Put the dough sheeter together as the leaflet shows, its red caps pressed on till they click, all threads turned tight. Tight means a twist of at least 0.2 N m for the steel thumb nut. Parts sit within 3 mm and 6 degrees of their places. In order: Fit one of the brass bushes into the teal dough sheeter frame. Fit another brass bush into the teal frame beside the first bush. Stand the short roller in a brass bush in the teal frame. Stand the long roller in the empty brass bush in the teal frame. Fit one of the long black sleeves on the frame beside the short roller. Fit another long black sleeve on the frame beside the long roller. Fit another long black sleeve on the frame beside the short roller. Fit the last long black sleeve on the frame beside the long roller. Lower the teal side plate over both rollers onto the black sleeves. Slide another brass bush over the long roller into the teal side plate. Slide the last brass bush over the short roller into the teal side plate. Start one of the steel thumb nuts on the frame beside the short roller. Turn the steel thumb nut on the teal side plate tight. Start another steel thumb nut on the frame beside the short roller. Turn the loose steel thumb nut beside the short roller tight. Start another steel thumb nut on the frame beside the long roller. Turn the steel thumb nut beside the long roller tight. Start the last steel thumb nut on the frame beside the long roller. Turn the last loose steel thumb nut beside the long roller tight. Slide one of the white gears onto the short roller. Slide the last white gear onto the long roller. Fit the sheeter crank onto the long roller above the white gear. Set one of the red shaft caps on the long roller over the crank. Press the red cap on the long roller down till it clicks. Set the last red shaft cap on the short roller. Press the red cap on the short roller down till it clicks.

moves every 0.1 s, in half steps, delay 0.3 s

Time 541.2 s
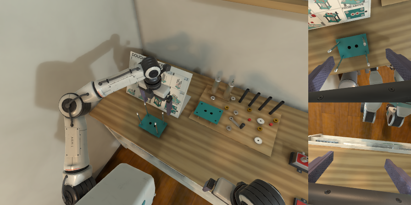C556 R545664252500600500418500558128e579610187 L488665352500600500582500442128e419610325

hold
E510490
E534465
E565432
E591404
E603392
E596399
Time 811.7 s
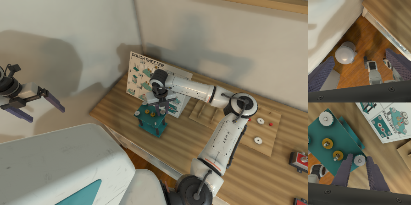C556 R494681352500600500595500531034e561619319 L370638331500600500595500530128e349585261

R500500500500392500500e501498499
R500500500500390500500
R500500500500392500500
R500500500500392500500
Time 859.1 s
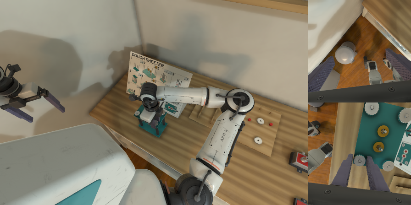C556 R484682337500600500538500592034e558616321 L370638331500600500595500530128e349585261

R500500500500392500500
R501500501500392500500e500502500
R500500500500392500500
R500500500500392500500
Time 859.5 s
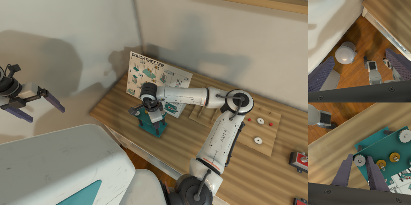C556 R484682337500600500457500590034e558617321 L370638331500600500595500530128e349585261

R500500500501392499500
R500500500500392500500e500498500
R500500500500392500500
R500500500500392500500
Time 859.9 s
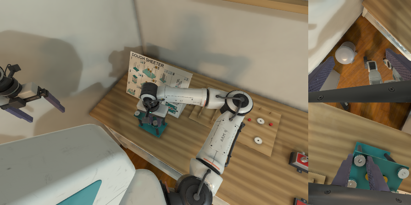C556 R484682337500600500404500529034e558618321 L370638331500600500595500530128e349585261

R500500500501392499500
R500500500501392499500
R500500500500392500500e500502500
R500502500500416500500
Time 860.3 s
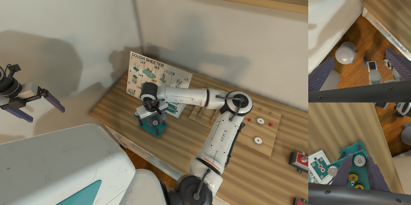C556 R484682337500600500414500448034e558619321 L370638331500600500595500530128e349585261

R500500500500460500500
hold
hold
R500500500500502500466
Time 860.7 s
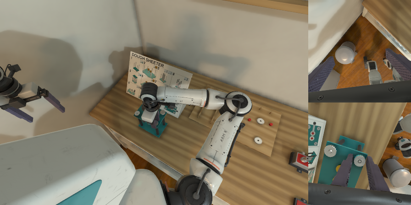C556 R484682337500600500466500406034e558620321 L370638331500600500595500530128e349585261

hold
hold
hold
hold
hold
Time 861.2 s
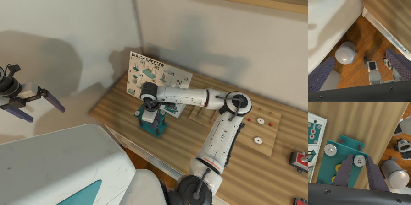C556 R484681337500600500467500406025e558620322 L370638331500600500595500530128e349585261

R500500500500508500500
R500500500500546500500
R500500500500586500500
R500500500500604500500e501492499
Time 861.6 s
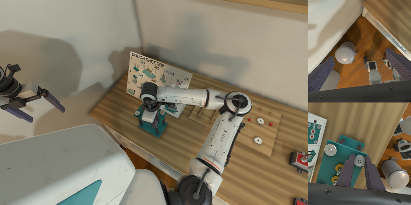C556 R484681337500600500466500406024e558620322 L370638331500600500595500530128e349585261

R500500500500608500500
R500500500500608500500
R500500500500608500500
R500500500500610500500e501492499
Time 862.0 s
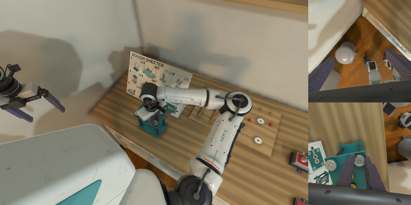C556 R484682337500600500416500445024e558619321 L370638331500600500595500530128e349585261

R501500501500610500500
R501500501500608500500
R501500501500608500500e503490497
R501500501500608500500
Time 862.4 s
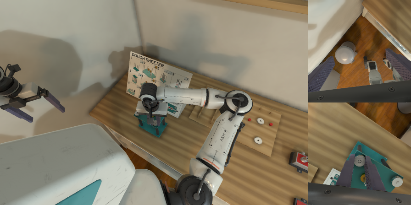C556 R484682337500600500403500526024e558618321 L370638331500600500595500530128e349585261

R501500501500608500500
R501500501500610500500
R501500501501610501500e504492496
R500500500501608501500
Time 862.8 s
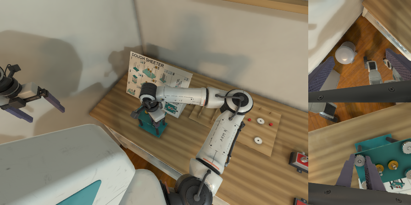C556 R484682337500600500454500589024e558617321 L370638331500600500595500530128e349585261

R501500499500608500500
R501500499500608500500
R501500499500608500500e503492497
R501500499500608500500
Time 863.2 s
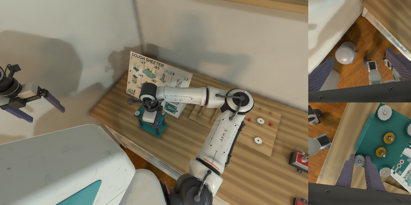C556 R484682337500600500535500594024e558616321 L370638331500600500595500530128e349585261

R500500500500608500500
R500500500500610500500e503490497
R500500500501610501500
R500500500501608501500
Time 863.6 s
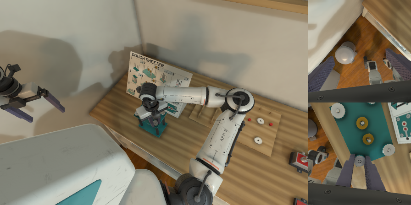C556 R484682337500600500593500537024e558614321 L370638331500600500595500530128e349585261

R500500500500608500500e501494499
R500500500499608501500
R500500500499608501500e500490497
R500500500500608500500
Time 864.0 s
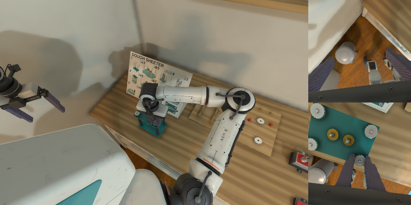C556 R484682337500600500590500455024e558613320 L370638331500600500595500530128e349585261

R500500500500602500500
R500500500500562500500
R500500500500520500500
R500500500500504500500
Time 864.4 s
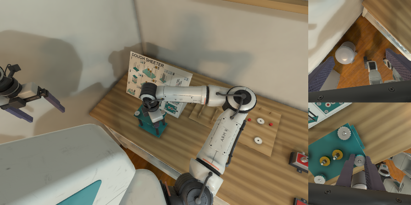C556 R484682337500600500519500402024e558611320 L370638331500600500595500530128e349585261

hold
hold
R500500500500500500510
hold
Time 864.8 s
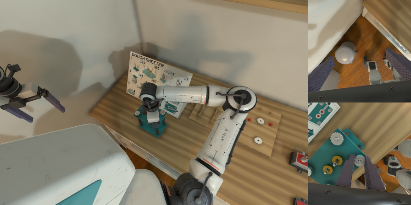C556 R484682337500600500510500400024e558611320 L370638331500600500595500530128e349585261

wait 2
R500500500500492500500
R500500500500456500500
R500500500500416500500e500502500
R500500500500400500500
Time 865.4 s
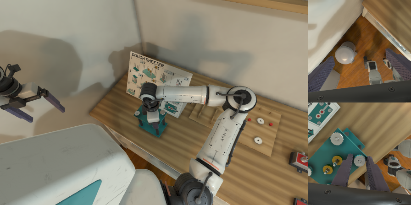C556 R484682337500600500512500401034e558611320 L370638331500600500595500530128e349585261

R500500500500398500500
R500500500500398500500
R500500500500398500500e503502500
R500500500501396501500
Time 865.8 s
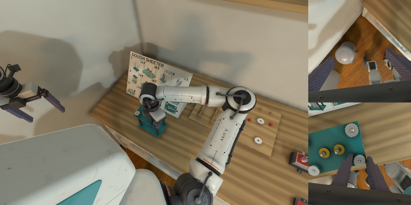C556 R484682337500600500567500425034e558612320 L370638331500600500595500530128e349585261

R500500500501396501500
R500500500501398499500
R500500500501398499500
R500500500500398500500e500502500
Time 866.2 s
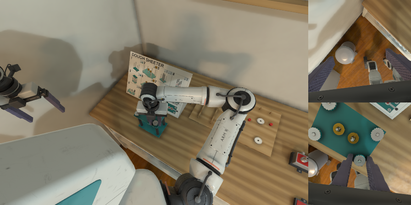C556 R484682337500600500600500495034e558613320 L370638331500600500595500530128e349585261

R500500500500398500500
R500500500500396500500
R500502500500396500500
R501500501500398500500e500504500
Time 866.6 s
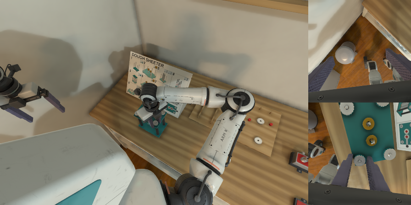C556 R484682337500600500574500568034e558615321 L370638331500600500595500530128e349585261

R500500500500398500500
R500500500500398500500
R500500500500398500500e500502500
R500500500501396499500
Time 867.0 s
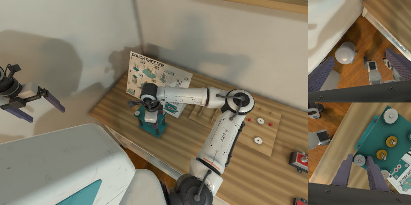C556 R484682337500600500493500600034e558617321 L370638331500600500595500530128e349585261

R500500500501396499500
R500500500500398500500
R500500500499398499500e499500501
R500500500500398500500
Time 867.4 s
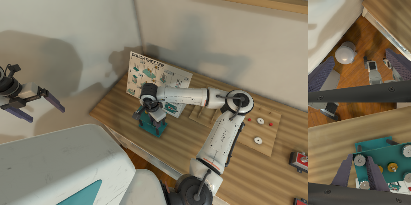C556 R484682337500600501424500565034e558618321 L370638331500600500595500530128e349585261

R500500500500398500500
R500500500501396499500
R500500500500396500500
R500500500500398500500e500500500
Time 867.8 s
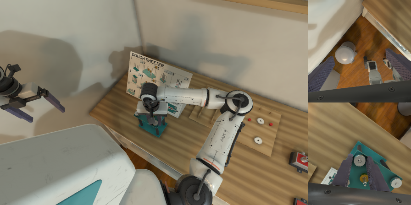C556 R484682337500600500400500492034e558619321 L370638331500600500595500530128e349585261

R500500500501406499500
R500500500501440499500
hold
hold
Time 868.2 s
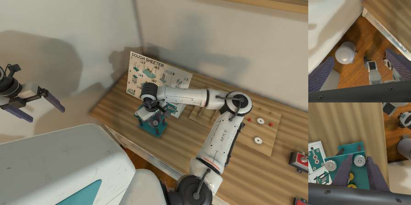C556 R484682337500600500434500425034e558620321 L370638331500600500595500530128e349585261

hold
R500500500500500500466
hold
hold
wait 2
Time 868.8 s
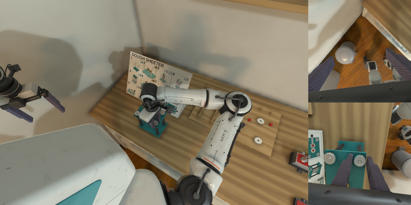C556 R484682337500600500441500419034e558620322 L370638331500600500595500530128e349585261

hold
R500500500500526500500
R500500500500568500500
R500500500500596500500e501492499
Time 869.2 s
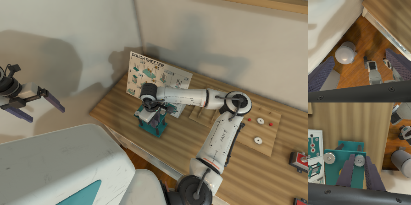C556 R484682337500600500441500419024e558620322 L370638331500600500595500530128e349585261

R500500500499606501500
R500500500499608501500
R500500500500608500500
R500500500500606500500e501492499
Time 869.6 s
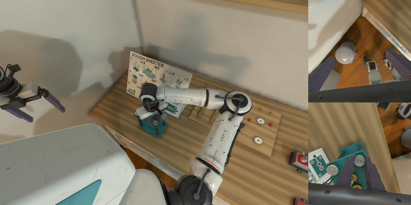C556 R484682337500600500408500462024e558619322 L370638331500600500595500530128e349585261

R500500500499606501500
R500500500500608500500
R500500500500608500500e501494499
R500500500501606501500
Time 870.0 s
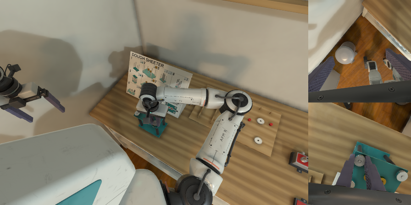C556 R484682337500600500414500551024e558618321 L370638331500600500595500530128e349585261

R500500500501606501500
R500500500500608500500e503490497
R500500500500608500500
R500500500500606500500
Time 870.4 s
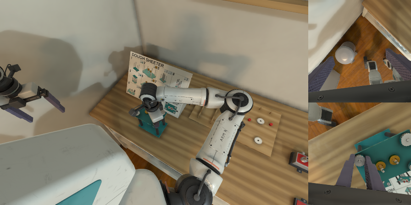C556 R484682337500600500469500595024e558617321 L370638331500600500595500530128e349585261

R500500500501606501500
R500500500500608500500e503492497
R501500499500608500500
R500500500500608500500
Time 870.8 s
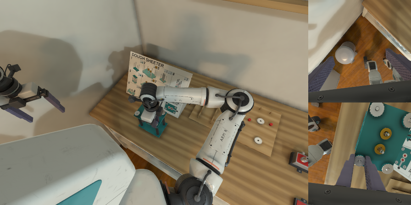C556 R484682337500600500558500582024e558616321 L370638331500600500595500530128e349585261

R500500500500606500500e501492499
R500500500500606500500
R500500500500608500500
R500500500500608500500e499492499
